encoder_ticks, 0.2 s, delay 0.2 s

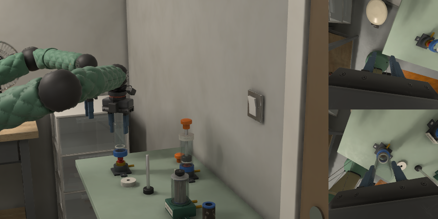R joints 121 46 -114 109 -71 82 -165, 731 -205 170, 0 0 -100, 69 -73 0, 47. L joints 105 33 -91 111 -76 92 -102, 679 20 183, 0 0 -100, 0 -100 0, 38. Torso joints 545. Camera 156 -1962 724, 39 89 -25, 91 -40 -2
3420,2568,756,3290,1240,2985,166,47,3241,2418,1018,3305,1182,3099,890,38,545

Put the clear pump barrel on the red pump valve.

3417,2568,755,3291,1236,2982,169,37,3241,2418,1018,3305,1182,3098,889,38,545
